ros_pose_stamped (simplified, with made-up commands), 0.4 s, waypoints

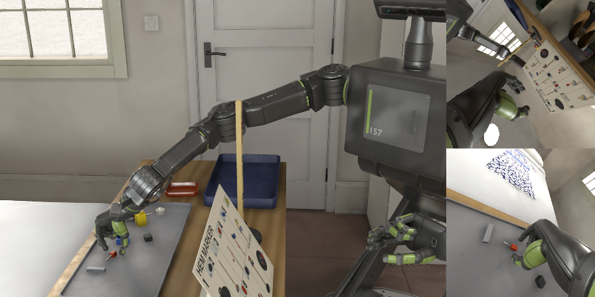R 642 -424 21, 0 -2 -100, 39 -92 2, 20, tips 15 22 124, 15 71 125, 6 43 74, -10 40 66, -22 39 60. L 419 185 181, 90 -44 0, 44 90 -3, 35, tips 15 -22 125, 23 -72 125, 6 -72 125, -10 -40 66, -21 -39 60. Base. Camera 1198 607 712, -63 -69 -35, -73 68 -3
right_pose: {position: {x: 0.6422, y: -0.4237, z: 0.0214}, orientation: {x: 0.980, y: 0.197, z: -0.002, w: 0.009}}
right_gripper: {position: 0.0204}
right_thumb: {thumb_x: 0.0153, thumb_y: 0.0220, thumb_z: 0.1242}
right_index: {index_x: 0.0154, index_y: 0.0714, index_z: 0.1252}
right_middle: {middle_x: 0.0063, middle_y: 0.0434, middle_z: 0.0744}
right_ring: {ring_x: -0.0100, ring_y: 0.0401, ring_z: 0.0665}
right_little: {little_x: -0.0216, little_y: 0.0389, little_z: 0.0602}
left_pose: {position: {x: 0.4191, y: 0.1846, z: 0.1807}, orientation: {x: 0.149, y: 0.690, z: -0.172, w: 0.688}}
left_gripper: {position: 0.0349}
left_thumb: {thumb_x: 0.0147, thumb_y: -0.0218, thumb_z: 0.1245}
left_index: {index_x: 0.0234, index_y: -0.0717, index_z: 0.1255}
left_middle: {middle_x: 0.0060, middle_y: -0.0716, middle_z: 0.1251}
left_ring: {ring_x: -0.0097, ring_y: -0.0401, ring_z: 0.0660}
left_little: {little_x: -0.0214, little_y: -0.0390, little_z: 0.0597}
base: {forward: 0.0000, left: 0.0000, turn_left: 0.000}

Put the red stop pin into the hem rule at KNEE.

right_pose: {position: {x: 0.6449, y: -0.4239, z: 0.0161}, orientation: {x: 0.980, y: 0.199, z: -0.002, w: 0.008}}
right_thumb: {thumb_x: 0.0153, thumb_y: 0.0219, thumb_z: 0.1242}
right_middle: {middle_x: 0.0061, middle_y: 0.0432, middle_z: 0.0736}
right_ring: {ring_x: -0.0098, ring_y: 0.0400, ring_z: 0.0655}
right_little: {little_x: -0.0212, little_y: 0.0383, little_z: 0.0597}
left_pose: {position: {x: 0.4192, y: 0.1848, z: 0.1804}, orientation: {x: 0.145, y: 0.692, z: -0.167, w: 0.688}}
left_gripper: {position: 0.0347}
left_thumb: {thumb_x: 0.0147, thumb_y: -0.0215, thumb_z: 0.1245}
left_index: {index_x: 0.0234, index_y: -0.0718, index_z: 0.1254}
left_middle: {middle_x: 0.0060, middle_y: -0.0717, middle_z: 0.1250}
left_ring: {ring_x: -0.0098, ring_y: -0.0408, ring_z: 0.0651}
left_little: {little_x: -0.0212, little_y: -0.0389, little_z: 0.0598}
base: {forward: 0.0001, left: 0.0000, turn_left: 0.000}
